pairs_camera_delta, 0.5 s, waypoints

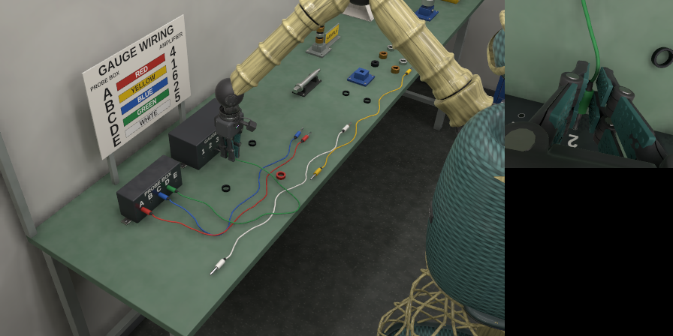R -72 -50 1830, -2 75 66, -56 54 -63, 12. Base. Camera 1226, 0 -76 -65

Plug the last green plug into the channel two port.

position x=-5 y=+8 z=+11 rotation rx=-0.3 ry=+0.9 rz=-0.9 grip=-12 | base forward=+0 left=+0 turn_left=+0.0
